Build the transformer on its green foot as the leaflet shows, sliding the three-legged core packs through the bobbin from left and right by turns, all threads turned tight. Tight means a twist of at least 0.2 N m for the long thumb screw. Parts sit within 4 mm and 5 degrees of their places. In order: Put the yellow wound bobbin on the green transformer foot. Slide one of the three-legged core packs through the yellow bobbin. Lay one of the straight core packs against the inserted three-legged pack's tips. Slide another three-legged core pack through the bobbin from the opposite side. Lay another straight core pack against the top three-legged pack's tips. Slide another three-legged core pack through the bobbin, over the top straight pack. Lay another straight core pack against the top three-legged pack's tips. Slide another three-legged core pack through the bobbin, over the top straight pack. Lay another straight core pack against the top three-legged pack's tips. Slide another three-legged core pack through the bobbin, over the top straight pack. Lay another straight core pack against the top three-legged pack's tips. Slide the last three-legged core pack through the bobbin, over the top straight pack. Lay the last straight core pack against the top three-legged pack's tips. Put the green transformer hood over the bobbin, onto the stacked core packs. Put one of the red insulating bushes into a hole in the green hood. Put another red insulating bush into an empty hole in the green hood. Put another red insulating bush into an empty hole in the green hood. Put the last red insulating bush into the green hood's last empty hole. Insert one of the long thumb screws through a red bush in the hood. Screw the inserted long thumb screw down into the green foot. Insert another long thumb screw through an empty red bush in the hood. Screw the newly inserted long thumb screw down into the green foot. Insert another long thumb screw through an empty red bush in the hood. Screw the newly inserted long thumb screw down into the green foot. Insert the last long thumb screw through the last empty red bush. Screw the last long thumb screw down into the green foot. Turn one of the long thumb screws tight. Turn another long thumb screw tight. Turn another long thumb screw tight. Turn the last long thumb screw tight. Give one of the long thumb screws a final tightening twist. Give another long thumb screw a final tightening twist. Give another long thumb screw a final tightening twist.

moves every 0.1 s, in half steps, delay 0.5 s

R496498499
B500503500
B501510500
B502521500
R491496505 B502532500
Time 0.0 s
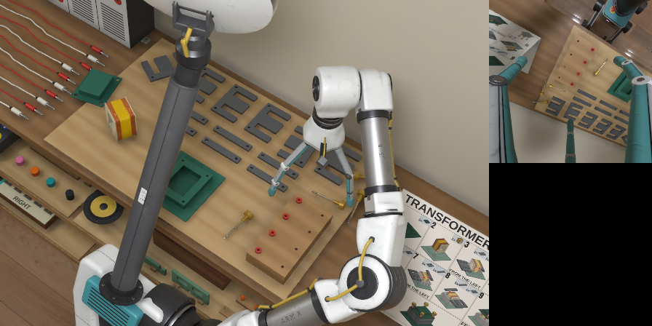C554 R555814470500600500421500561175t500404700i583548700m417548700e570783392

B503541501
B504549501
B504555501
B504561501
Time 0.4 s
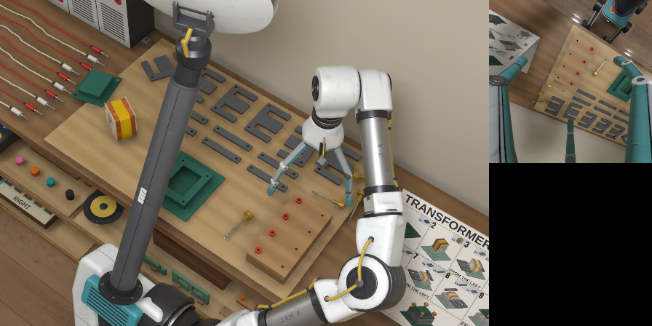C554 R553814472499600500421499561175t500404700i583548700m417548700e567783396

B505564501
B506567501
B505568501
B505568501
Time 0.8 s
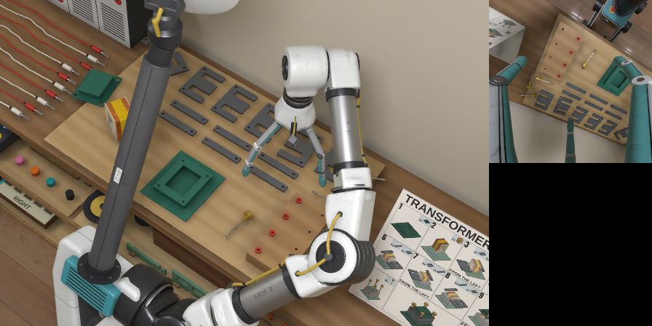C554 R536814487500600500421500561175t500404700i583548700m417548700e551782410

B505565501
B505561501
B504555501
B504549501
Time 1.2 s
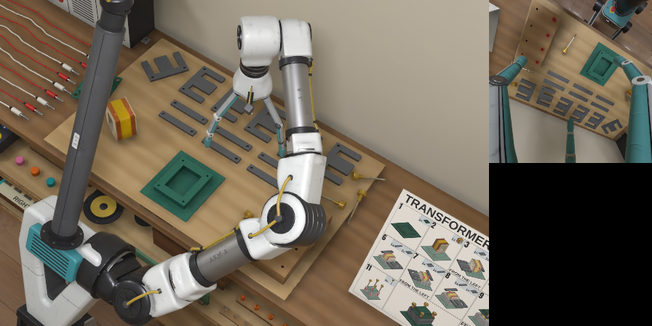C554 R515814507500600500421500561175t500404700i583548700m417548700e530782430

B503541501
B503532500
B502522500
B501512500
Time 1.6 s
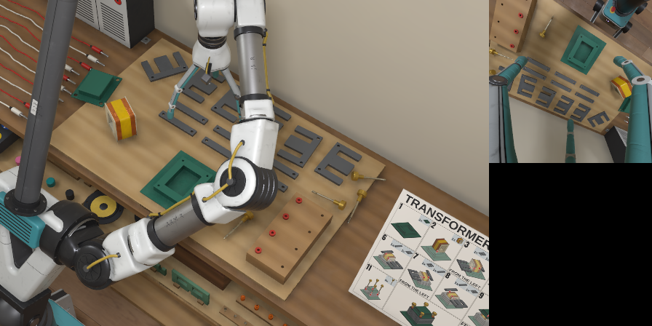C554 R494814525500600500420500560175t500404700i583548700m417548700e511783447

hold
hold
hold
hold
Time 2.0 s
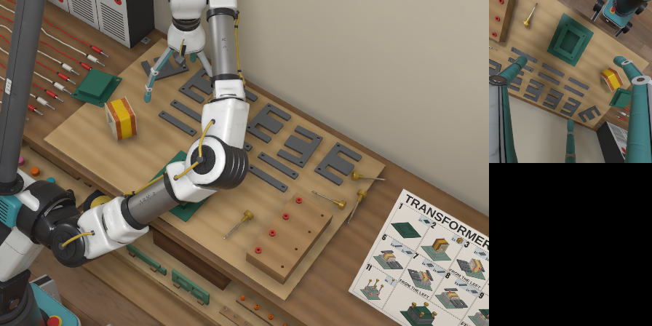C554 R483814535500600500420500560175t500404700i583548700m417548700e500783456

hold
hold
hold
hold
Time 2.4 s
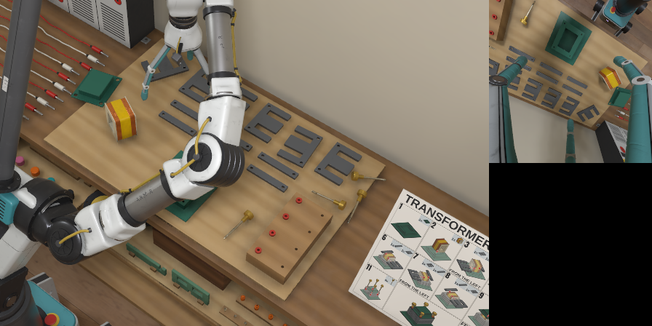C554 R483814534500600500420500560175t500404700i583548700m417548700e500783457

hold
hold
hold
hold
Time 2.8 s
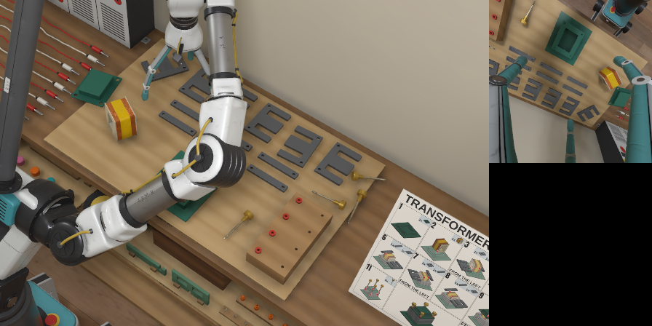C554 R483814535500600500420500560175t500404700i583548700m417548700e499783457

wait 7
R487504506500494500500t500505500i495497500m505497500
R477512514500484500500t500511500i491495500m509495500
R455528530500468500500t500512500i490494500m510494500
R435542540500454500500t500511500i491495500m509495500
R418554551500442500500t500511500i490495500m510495500
R406560553500434500500t500511500i491495500m509495500
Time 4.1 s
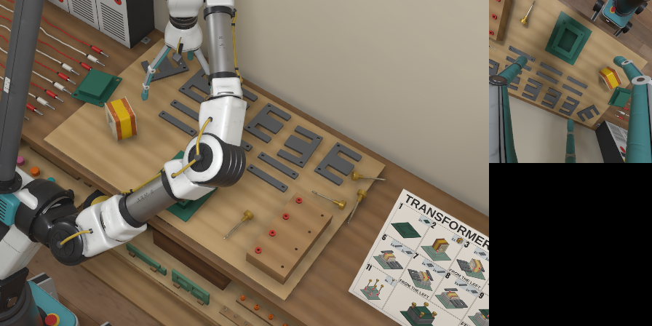C554 R483814535500600500420500560175t500405700i582547700m418547700e499783458

R399564553502432499500t500511500i491494500m509494500
R396564547502430499500t500511500i491494500m509494500e492514566
R394564542500430500500t500511500i490494500m510494500e489514567
R392562538501432502500t500511500i490495500m510495500e487516568
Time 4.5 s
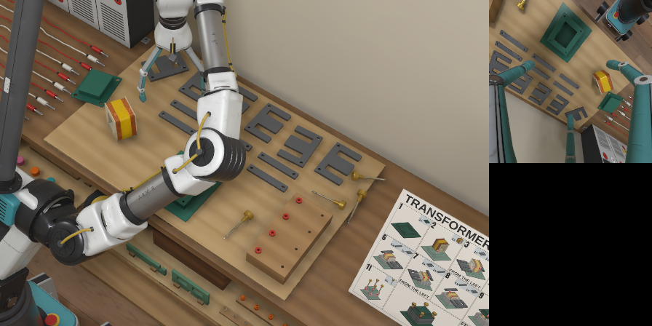C554 R474821541500600500408500539144t500422700i568539700m432539700e499784464

R395560533501436502500t500506500i492496500m508496500
R404556528501440502500t500525497i469482496m531482496
R423542517500454500500t500501500i499499500m501499500
R447528511500468500500
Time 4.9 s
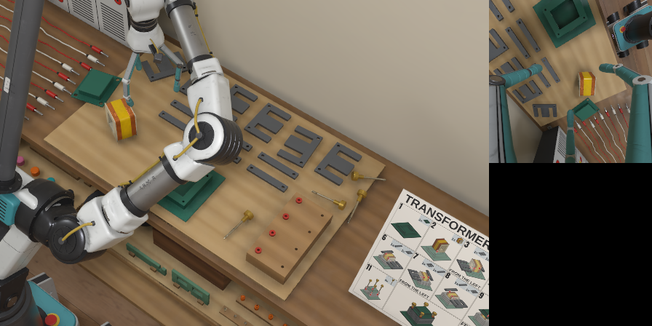C554 R456832550501600500400501498115t500437700i556532700m444532700e497786476

R470512506
R487504500501492502500
R496500499
hold
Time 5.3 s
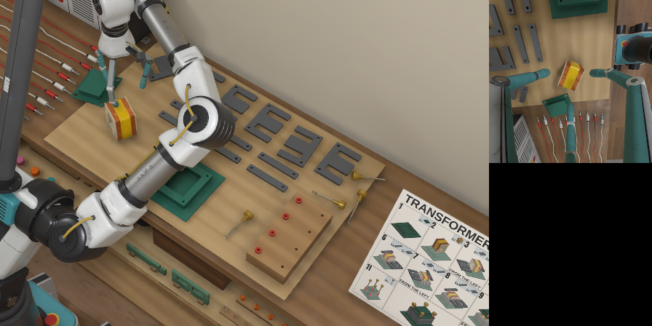C554 R440842555500600499407500462068t500456699i534519698m466519698e494788487

hold
hold
hold
hold
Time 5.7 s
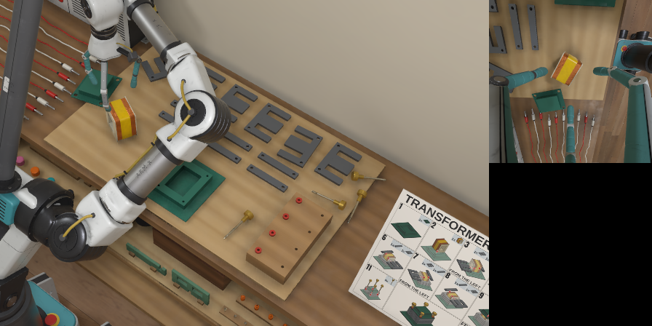C554 R436844556500600500411500455099t500444700i549528700m451528700e493789490

hold
hold
hold
R494496500
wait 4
R497490499
R497486499
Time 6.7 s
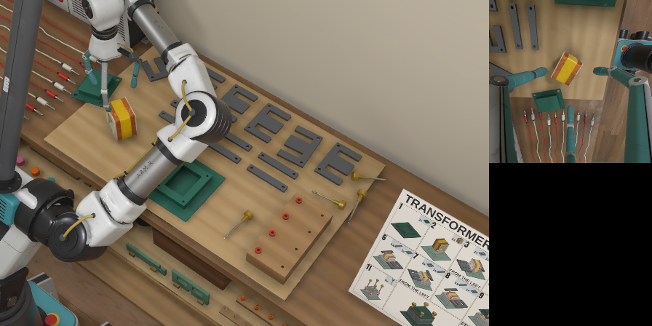C554 R436844556500600500410500455099t500444700i549528700m451528700e493789490

R497492499
R497510499
R498540501502502499500
R498562501
R497560499
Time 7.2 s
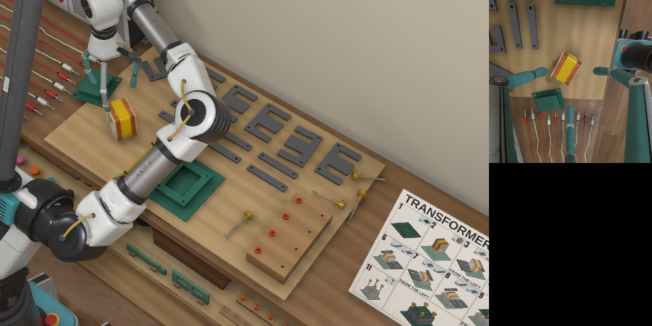C554 R436843556500600500410500455099t500444700i549528700m451528700e493789490

R497544499
R497522499
hold
hold
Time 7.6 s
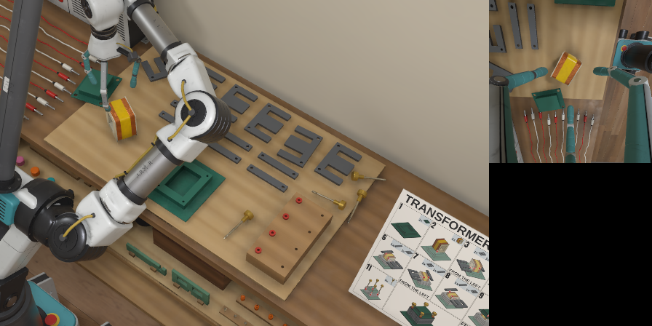C554 R436847556500600500410500456099t500444700i549528700m451528700e495791490

hold
R497508499499498498500
R497520499
R497536499
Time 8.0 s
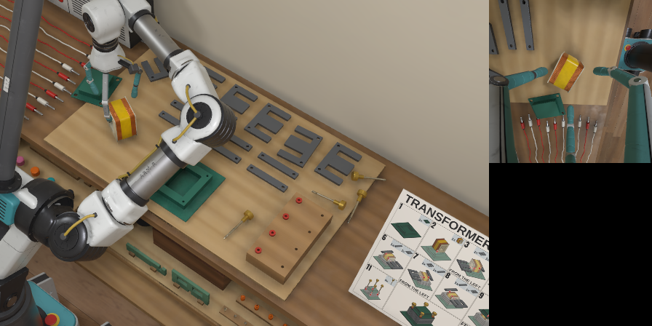C554 R436854556500600501410500456099t500444700i549528700m451528700e496793490

R498546501e512520504
R498546501498500501500e510518505
R497536499
R497520499
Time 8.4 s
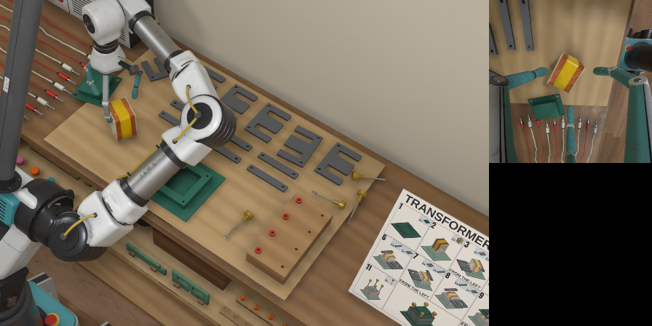C554 R436856556501600500410501456099t500444700i549528700m451528700e496793491

R497508499
hold
Rt500502500i498499500m502499500
Rt500508500i493496500m507496500
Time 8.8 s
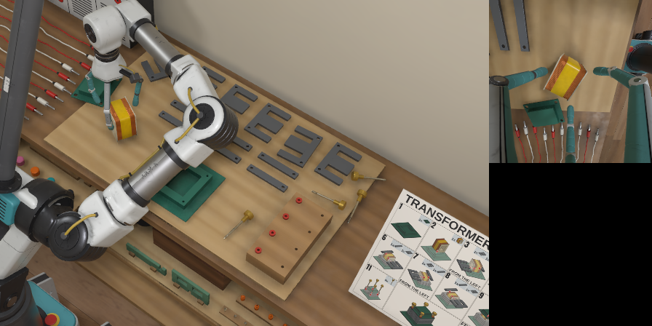C554 R436864556500600500411500455099t500444700i549528700m451528700e497796492

Rt500512500i490494500m510494500
Rt500512500i490494500m510494500
Rt500499500i490494500m510494500
Rt500498500i489494500m511494500
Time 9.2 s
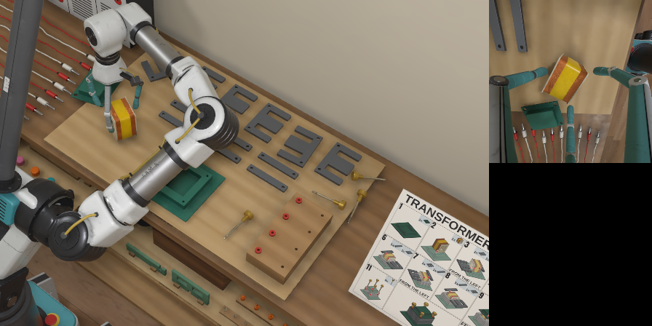C554 R437865556500600499411500455099t500444700i548528700m452528700e498796492

Rt500509498i492495498m508495498
Rt500527495i480487494m520487494
Rt500540490i468478487m532478487
Rt500542490i468474487m532474487
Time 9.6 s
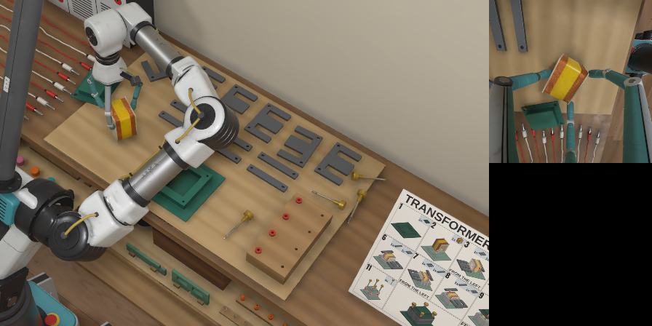C554 R437865556500600499410500455075t500453700i537521700m463521700e498796492

Rt500542489i480473490m520473490
Rt500538491i491471493m509471493
Ri492470493m507471493
Ri494470493m506470493
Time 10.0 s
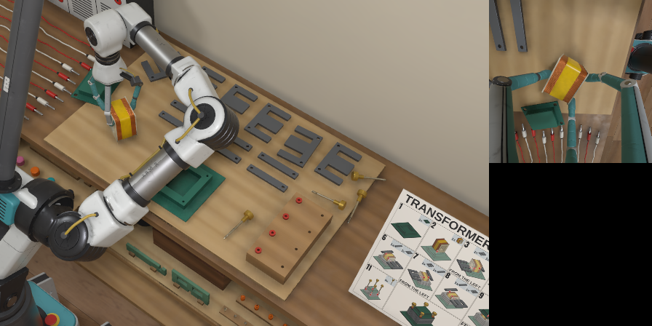C554 R437865556500600499411500455055t500455699i520519697m480519697e498796492

Ri495470494m505470494
Ri496469494m504470494
R500494500i497469494m503470494
R500484500502498499500i499469494m501469494
R503472497502496499500i500469494m500469494
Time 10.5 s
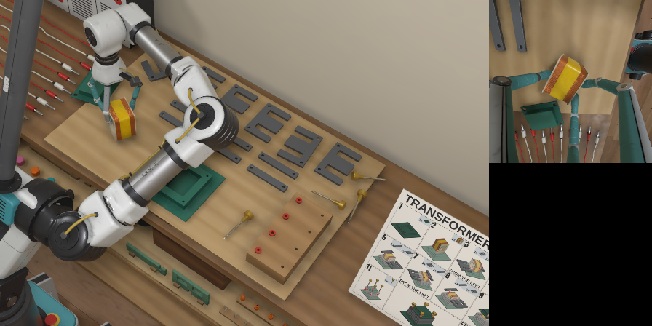C554 R436865555500600499411500455049t500454699i514518695m485518695e498796492

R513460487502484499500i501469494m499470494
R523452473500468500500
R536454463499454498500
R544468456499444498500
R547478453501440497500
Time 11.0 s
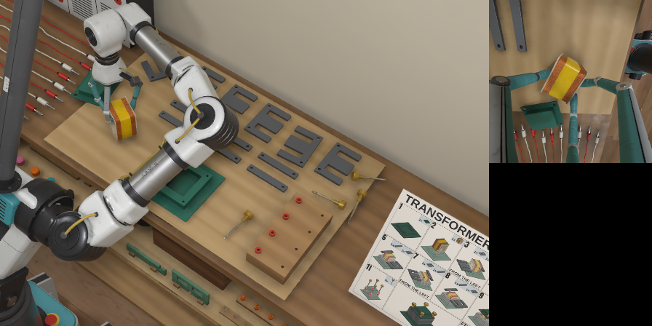C554 R437865556500600500411500455048t500451699i515516696m485515696e498796491

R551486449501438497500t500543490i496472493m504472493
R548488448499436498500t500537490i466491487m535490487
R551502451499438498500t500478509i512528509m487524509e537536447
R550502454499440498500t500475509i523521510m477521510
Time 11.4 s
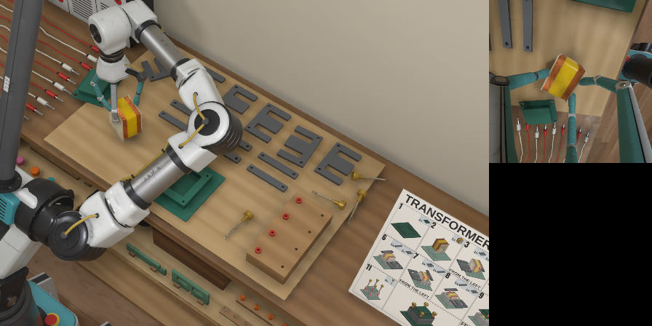C554 R442859551500600499421500438051t500450699i518514697m482514697e502798486

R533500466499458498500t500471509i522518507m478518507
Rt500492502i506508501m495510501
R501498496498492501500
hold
